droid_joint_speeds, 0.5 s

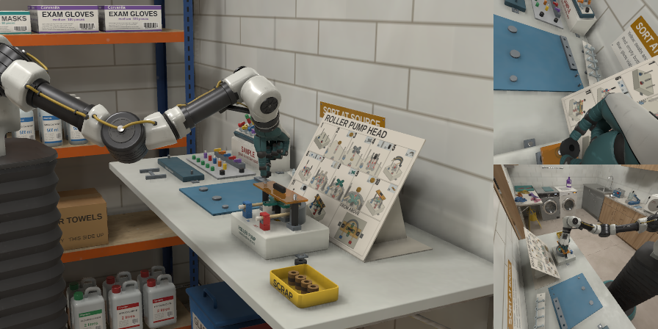R joints 44 49 67 68 -94 -48, 514 -522 159, 0 0 -100, 79 61 0, 10, tips 15 28 124, 15 63 126, 7 45 62, -10 43 56, -22 42 51. Torso joints 433. Base. Camera -451 -1739 554, 58 78 -24, 80 -60 0

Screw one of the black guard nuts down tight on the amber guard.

[-0.45, 0.12, 0.51, -0.22, 0.45, 1.02, 1.00, 0.000, 0.000, 0.000, 0.000, 0.000, 0.000, 0.000, 0.000, 0.000, 0.000, 0.000, 0.000, 0.000, 0.000, 0.000, 0.000, 0.000, 0.000, 0.000]
